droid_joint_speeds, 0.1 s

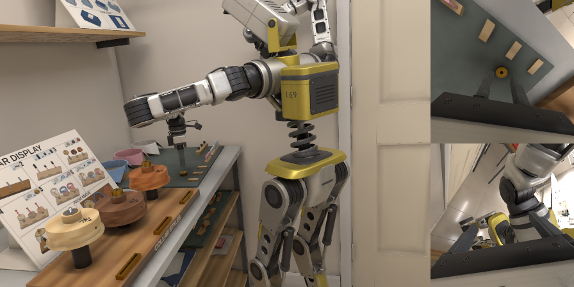R joints 162 20 -139 117 -4 108 144, 176 -161 393, -72 -24 -65, -69 19 70, 110. L joints 64 71 -82 123 75 -81 116, 344 285 63, 0 0 -100, -90 44 0, 37. Torso joints 455. Base. Camera -804 872 467, 81 -53 -26, -57 -82 -11

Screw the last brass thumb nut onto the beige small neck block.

[0.00, 0.00, 0.00, -0.01, 0.00, 0.01, 0.00, 0.00, -0.10, -0.04, -0.05, -0.09, -0.10, 0.11, -0.03, 0.66, -0.002, 0.000, 0.000, 0.00]
